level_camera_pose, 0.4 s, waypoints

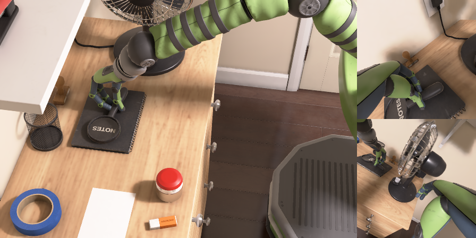R 157 959 1329, 0 100 0, -99 0 16, 118, tips 15 -28 141, 23 110 144, 6 110 144. L -158 1134 1062, 6 100 -2, 95 -6 -29, 15, tips 15 -26 147, 23 -57 144, 6 -56 143. Camera 1168, 0 75 67, 100 -1 0
R539740582500600500401500516118t500500500i500500500m500500500 L460784515506600498595494471015t500500500i500500500m500500500

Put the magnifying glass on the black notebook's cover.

L460784516506600499596494471001t501492500i499505498m500503499
